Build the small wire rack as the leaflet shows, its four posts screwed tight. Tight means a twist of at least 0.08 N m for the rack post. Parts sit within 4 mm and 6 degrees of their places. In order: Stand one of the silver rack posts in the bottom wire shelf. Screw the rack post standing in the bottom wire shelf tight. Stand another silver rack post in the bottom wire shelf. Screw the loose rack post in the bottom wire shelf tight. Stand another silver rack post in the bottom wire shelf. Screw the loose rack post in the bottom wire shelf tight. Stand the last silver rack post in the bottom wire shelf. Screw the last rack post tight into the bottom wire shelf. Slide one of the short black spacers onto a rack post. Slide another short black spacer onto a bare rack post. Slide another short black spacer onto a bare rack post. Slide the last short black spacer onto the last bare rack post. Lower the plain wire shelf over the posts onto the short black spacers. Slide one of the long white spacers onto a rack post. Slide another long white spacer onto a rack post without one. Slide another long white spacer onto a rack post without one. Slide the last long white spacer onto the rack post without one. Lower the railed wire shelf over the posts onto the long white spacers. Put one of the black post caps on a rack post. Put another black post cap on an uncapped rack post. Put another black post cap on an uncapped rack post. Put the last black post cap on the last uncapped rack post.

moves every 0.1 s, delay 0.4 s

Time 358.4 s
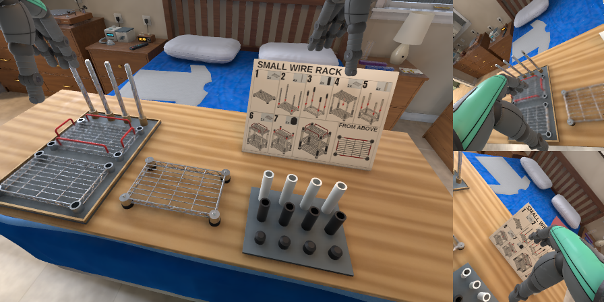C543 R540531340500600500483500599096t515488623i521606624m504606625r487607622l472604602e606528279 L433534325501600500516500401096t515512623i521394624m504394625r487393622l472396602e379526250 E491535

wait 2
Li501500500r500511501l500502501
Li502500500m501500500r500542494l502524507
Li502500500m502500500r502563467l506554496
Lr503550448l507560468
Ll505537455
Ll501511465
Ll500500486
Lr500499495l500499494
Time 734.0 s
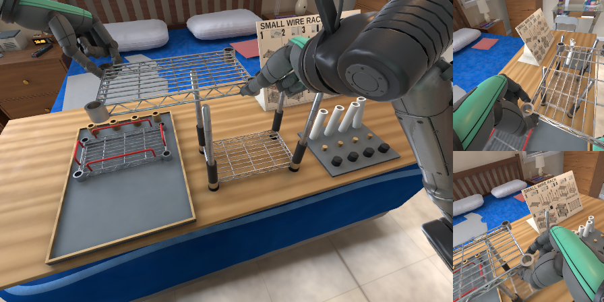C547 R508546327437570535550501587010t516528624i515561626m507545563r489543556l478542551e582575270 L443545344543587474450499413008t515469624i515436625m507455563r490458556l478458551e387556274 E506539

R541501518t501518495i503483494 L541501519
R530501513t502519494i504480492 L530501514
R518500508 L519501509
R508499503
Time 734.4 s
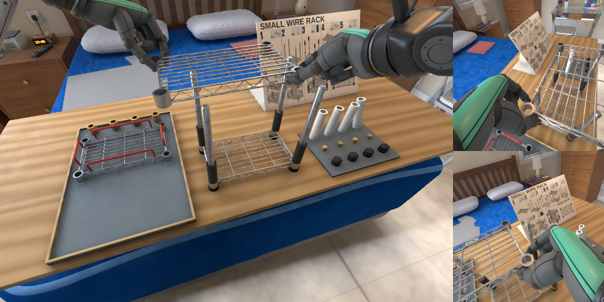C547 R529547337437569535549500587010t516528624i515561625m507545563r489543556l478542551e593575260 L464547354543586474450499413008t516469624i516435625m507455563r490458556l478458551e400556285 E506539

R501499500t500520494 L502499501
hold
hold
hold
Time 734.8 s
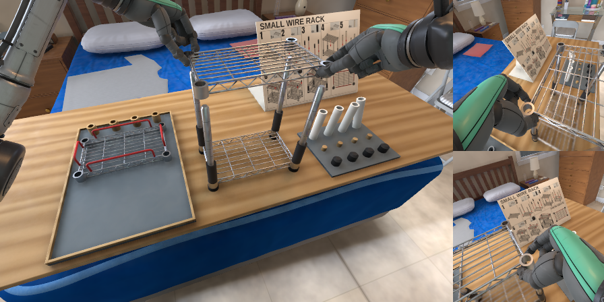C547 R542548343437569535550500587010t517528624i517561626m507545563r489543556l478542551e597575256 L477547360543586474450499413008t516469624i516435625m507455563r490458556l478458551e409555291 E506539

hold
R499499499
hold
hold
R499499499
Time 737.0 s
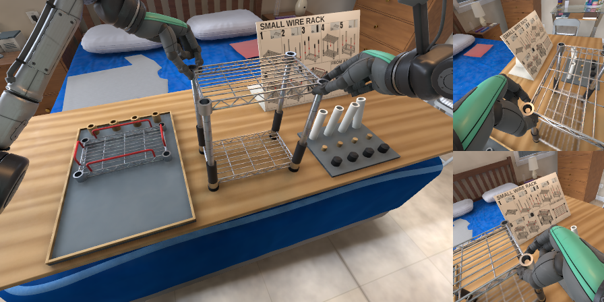C547 R543557343437568538551500586010t517528624i517561626m507545563r489543556l478542551e598580249 L477555361542588477450501413008t515469624i515435625m507455563r490458556l478458551e408559289 E506539

R500537500e501509480 L501536499
R500537499e501507481 L501537499
R500537499 L500537499
R499536499 L500535499
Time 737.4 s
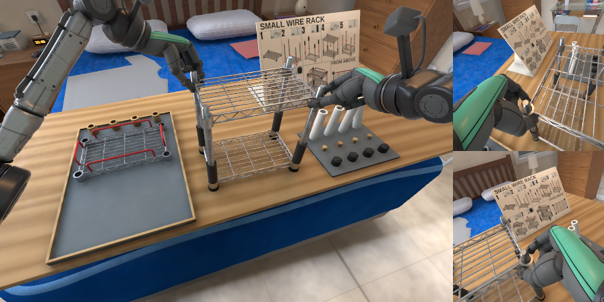C547 R543567343437567538550499586010t517528624i517561626m507545563r489543556l478542551e598583243 L477565361542588477450501413008t515469624i515435625m507455563r490458556l478458551e407563287 E506539

R499534500 L500534499
R500528500 L501528499
R500521500t501515496i502485495 L501521499t501487496i502513496r500499500
R500511499t501505499i501495499 L501510499t500495499i500505499
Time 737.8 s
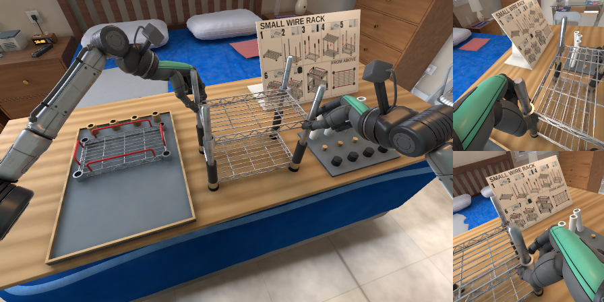C547 R543581343436567538550499587010t517528624i516561626m507545563r489543556l478542551e598587235 L478579361542587477450501413008t515469624i515435625m507455563r490458556l478458551e406569282 E506539

Rt500499500i500501500 Lt500501500i500499500r500501500
Rt500499500i500501500 Lt500501500r500501500
Rt500498500i500501500 L500500500t501502500i501498500
Rt500498500i500502500 Lt501502500i501498500
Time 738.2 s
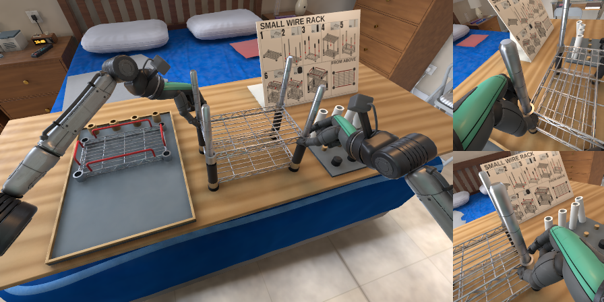C547 R543593343436567537550499587010t516528624i516561626m507545563r489543556l478542551e596590230 L478591361542588477450501413008t515469624i515435625m507455563r490458556l478458551e406574279 E506539

Rt500494500i500507500m500500502r500499501l500499501 Lt500507500i500494500m500500502r500500501l500501501
Rt500490500i500514499r501497503l500500503 Lt500511500i500490500m500501506r500502503l500501504
Rt499493500i499511499m500498507r500498506l500499504 Lt500509500i500492500m500502507r500501506l500501503
Rt499498500i499505500m500498508l501498506 Lt500504500i500498500m500501507r500501504l501501506
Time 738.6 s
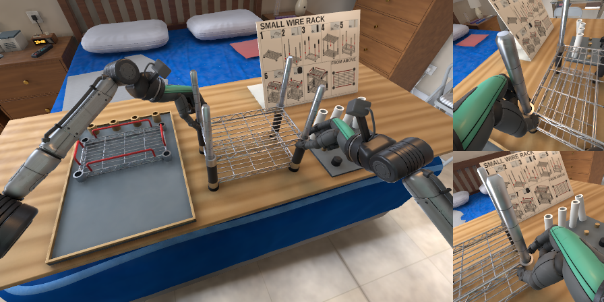C547 R543594343436567538550499587014t516526624i516564626m507545563r489543556l478542551e596590230 L478592361542588477450501413012t515471624i515433625m507455563r490458556l478458551e406574279 E506539

R500500500m500499507r500500503l501498504 Lt500501500m500500505r500500503
Ri500499500m500500505r500500502l500500502 Lm500499504r500500502
Rr500500502l500500502 Lr500500502
Rr500500502 Lr500500502l500500501
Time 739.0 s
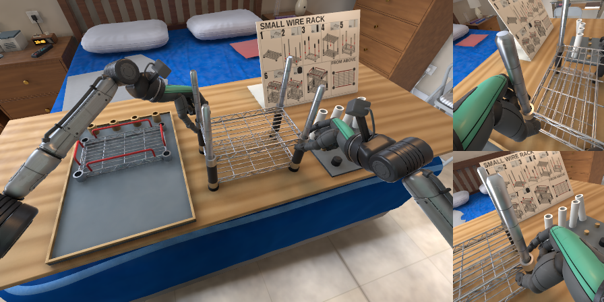C547 R543594343436567538550499587027t516517624i515576625m507544568r490540560l478541555e596590230 L478592361542588477450501413026t515481624i516423625m507457569r490460561l478460555e406574279 E506539

Rr500500502l501499502 Lr500500502
Rr500500502
Lr500500501
hold
R501499501
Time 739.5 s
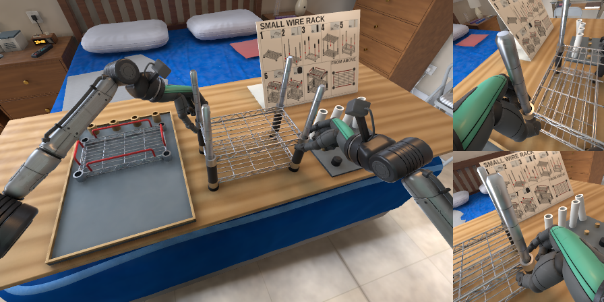C547 R543594343436567538550499587026t515518624i515575625m507543574r490540565l478540559e596590230 L478592361542588477450501413026t515482624i515425625m507456574r490460565l479460559e406574279 E506539

hold
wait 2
R505493496 L497491501t500501500i500499500
R512485493 L492480503
R522476492499500499500 L484468505
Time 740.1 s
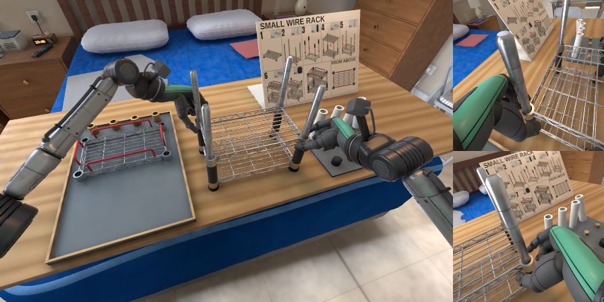C547 R543594343436567538550499587026t515518624i515575625m507543574r490540566l479539560e596590230 L478592361542588477450501413026t515482624i515425625m507456574r490460566l479460559e406574279 E506539

R530474495499500498500 L475464503
R540482505498499495500 L463468497
R547494515496498493500 L453476490
R550501521495498492500 L448481486
R550502522495498492500 L447482485e471487482
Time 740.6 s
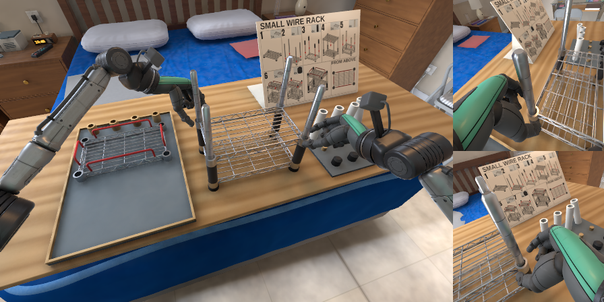C547 R547589341437568537550499587026t515518624i515575625m507543574r490540566l479539560e600587229 L474585362542587477450501413027t515482624i515424625m507456574r490460566l479460559e405571281 E506539

R550503522495498492500 L447482485
R551503522496498492500 L448481484
R550504522496498491500 L450481480499501501500
R549505524495498491500 L452480477
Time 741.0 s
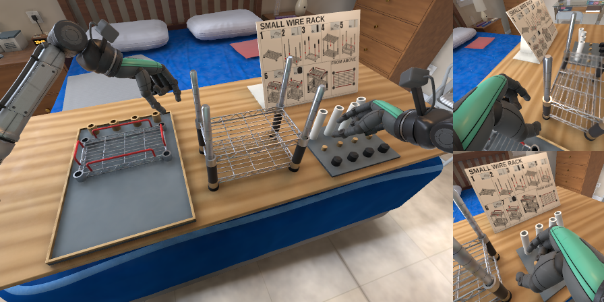C547 R565585346442574533548499588026t515518624i515575625m507543574r490540566l479539560e607579231 L457574359543588477450502413027t515482624i515424625m507456574r490460566l479460559e396567277 E506539

R545509527495498491500 L454479473
R541513531495498491500 L456479469
R535519536495498490500 L460479465
R529522539495498490500 L463478463
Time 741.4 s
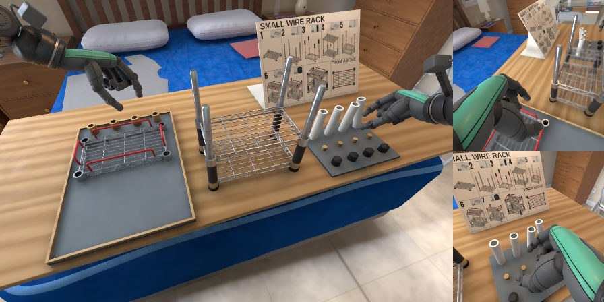C547 R586587354449582526545500589026t515518624i515575625m507543574r490540566l479539560e609573239 L436567352542588477450501413027t515483624i515424625m507456574r490460566l479460559e385561269 E506539

R521524539496498491500 L464477462
R514523536497498492500 L464477462
R509519528497499494500 L467479464
R505514519498500495500 L470482468
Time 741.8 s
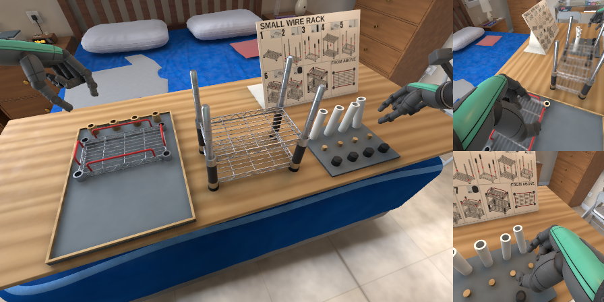C547 R604592367459589517541501591026t515518624i515575625m507543574r490540566l479539560e605568254 L418559340542588477450501413027t515483624i515424625m507456574r490460566l479460559e376555257 E506539

R502507510 L476486475
L483490482
L491495490
hold
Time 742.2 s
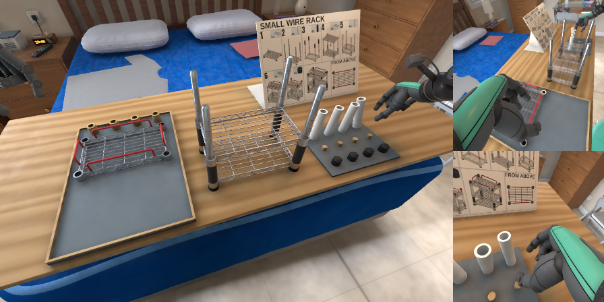C547 R611601380467594511538503592026t515519624i515575625m507543574r490540566l479539560e593558272 L403550325542588477450502413027t515483624i515424625m507456574r490460566l479460559e372553246 E506539

hold
hold
R495503503t500502500i500498500
R490507506t500504500i501496500m500500499l500500499
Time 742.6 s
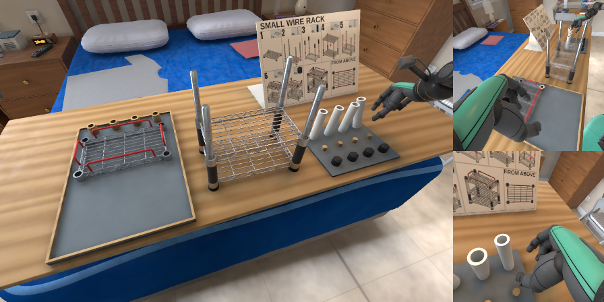C547 R612603383469595511539502592026t515519624i515575625m507543574r490540566l479539560e590555276 L396545317542588477450502413027t515483624i515424625m507456574r490460566l479460559e372555244 E506539

R484510508500499500500t500501500i500498500m499500500
R482510509t500503500i500497500
R484510507t500499500i500501500
R488507505i500501500
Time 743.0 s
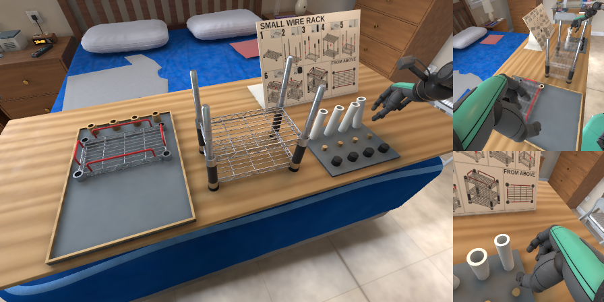C547 R611604383469595511539502592025t515519624i515575625m507543574r490540566l479539560e589555276 L396545317542588476450501414027t515483624i515424625m507456574r490460566l479460559e372555244 E506539

R494504502
hold
hold
Rt500503500i500498500
